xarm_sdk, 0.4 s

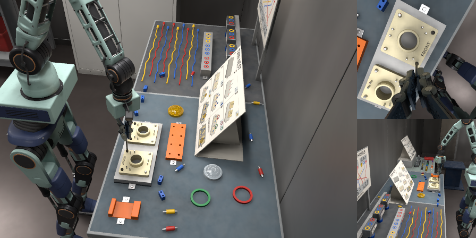R 364 -114 138, -1 0 -100, -75 -66 1, 4. Base. Camera 589 -889 1001, -4 71 -70, 99 9 4
arm.set_servo_cartesian([363.6, -114.3, 138.4, 179.5, 0.2, -48.6])
arm.set_gripper_position(23)
base.move(0.0, 0.0, 0.0)

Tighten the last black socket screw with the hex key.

arm.set_servo_cartesian([362.9, -114.1, 132.3, 179.5, 0.3, -59.0])
arm.set_gripper_position(0)
base.move(-0.2, -0.1, 0.0)
